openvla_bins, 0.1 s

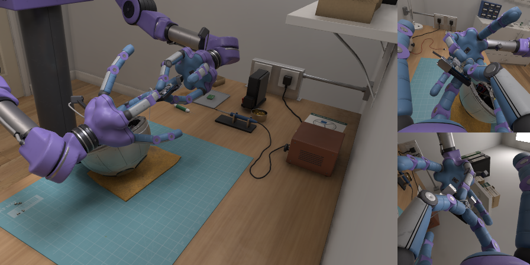R -109 -94 787, 69 -55 48, 55 -2 -83, 0, tips 0 -10 163, 116 0 177, 0 9 164, -115 0 177. L -86 -103 817, -61 53 -59, -49 -84 -24, 4, tips 0 13 179, 116 0 177, 0 -10 178, -115 0 177. Camera 1336, 8 -86 -50

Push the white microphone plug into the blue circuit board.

128 129 128 129 128 129 0 128 128 128 128 128 128 128 128 128 128 128 128 128 128 128 128 128 128 0 128 128 128 128 128 128 128 128 128 128 128 128
